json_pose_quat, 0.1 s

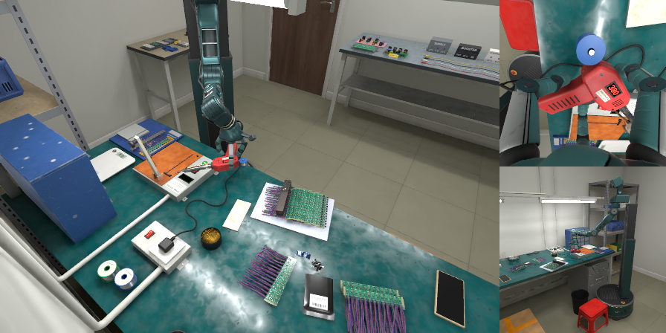R 548 21 870, 3 -4 -100, 37 -93 5, 73, tips 0 -31 151, 54 31 152, -36 21 152. Base. Camera 1396 -67 1560, -74 14 -66, 19 98 0
{"arm": {"position": [0.548, 0.021, 0.870], "rotation": [0.024, 0.982, 0.188, 0.013], "gripper": 0.073, "thumb": [0.000, -0.031, 0.151], "index": [0.054, 0.031, 0.152], "middle": [-0.036, 0.021, 0.152]}, "base": [0.000, 0.000, 0.000]}

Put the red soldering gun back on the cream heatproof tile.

{"arm": {"position": [0.561, 0.046, 0.863], "rotation": [0.049, 0.942, 0.332, 0.017], "gripper": 0.059, "thumb": [-0.001, -0.024, 0.149], "index": [0.018, 0.021, 0.147], "middle": [-0.001, 0.014, 0.140]}}
